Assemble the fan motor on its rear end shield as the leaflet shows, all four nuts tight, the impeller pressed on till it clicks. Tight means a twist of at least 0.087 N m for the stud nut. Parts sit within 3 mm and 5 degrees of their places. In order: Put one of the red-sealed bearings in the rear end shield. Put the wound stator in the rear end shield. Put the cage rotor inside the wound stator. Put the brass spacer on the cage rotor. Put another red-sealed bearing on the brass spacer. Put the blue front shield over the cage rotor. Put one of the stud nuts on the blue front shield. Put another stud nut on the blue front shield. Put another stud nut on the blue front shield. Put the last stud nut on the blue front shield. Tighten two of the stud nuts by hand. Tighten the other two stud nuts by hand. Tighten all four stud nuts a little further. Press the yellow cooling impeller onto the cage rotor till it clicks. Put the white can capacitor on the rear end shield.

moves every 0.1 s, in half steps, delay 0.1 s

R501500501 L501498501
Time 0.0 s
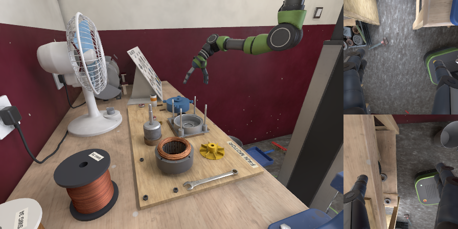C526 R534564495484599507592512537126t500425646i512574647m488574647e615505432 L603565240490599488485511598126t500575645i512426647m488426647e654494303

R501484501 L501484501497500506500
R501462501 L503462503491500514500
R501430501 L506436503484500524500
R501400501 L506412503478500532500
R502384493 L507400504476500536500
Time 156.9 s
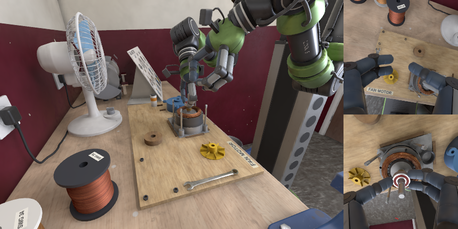C526 R512555379500600500488500599024t500478629i512519630m488521631e565526458 L512526340445582483458490590026t500522629i512479631m488479631e610532372

R501512501
R501512501
R501510501
hold
R501498501
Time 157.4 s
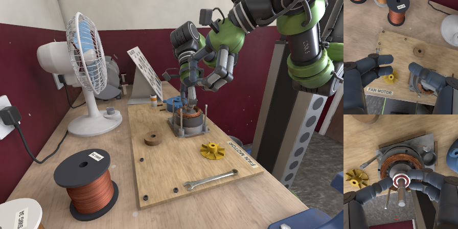C526 R512557379500600500488500599024t500478629i512519630m488521631e565526459 L512526340445582483458490590026t500522629i512479631m488479631e610532372

hold
R501496501
hold
hold
hold
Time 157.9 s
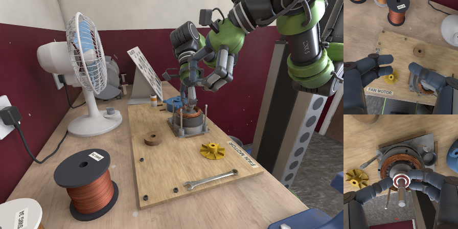C526 R512557379500600500488500599024t500479629i512520630m488521631e565526459 L512526340445582483458490590026t500522629i512479631m488479631e610532372

Rt500502499i500499500m500498499
Rt500501500i500499500m500499500
Rt500499500i500501500m500501500
Rt500497500i500503500m500503500
Rt500496500i500504500m500504500
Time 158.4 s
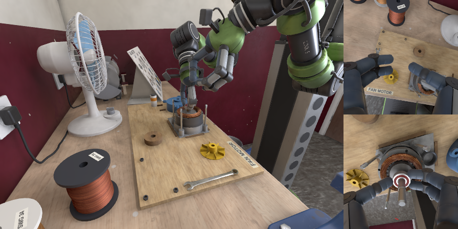C526 R512557379500600500488500599025t500478629i512520630m488521631e565526459 L512526340445582483458490590026t500522629i512479631m488479631e610532372

Rt500494500i500507500m500507500
Rm500505500
hold
hold
Ri500501500
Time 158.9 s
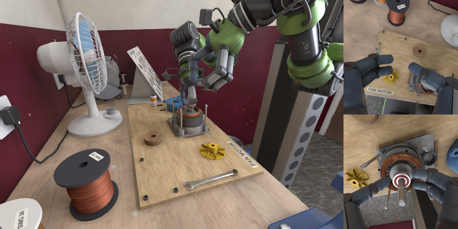C526 R512557379500600500488500599039t500471629i512527631m488528631e565526459 L512526340445582483458490590026t500522629i512479631m488479631e610532372

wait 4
R501500504
hold
hold
hold
R503476503
R501454501
R501434501
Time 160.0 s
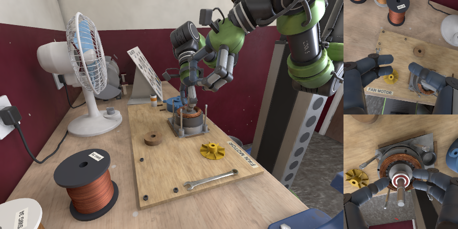C526 R512557379500600500488500599040t500471629i512528631m488528631e565526459 L512526340445582483458490590026t500522629i512479631m488479631e610532372

R501424504
R501416516498496504500
R498414530495490510500t500496501i500504501m500504500
R496436551492484518500t500487512i500513512m500512511
R492466573491478525500t500479516i500517515m500516515
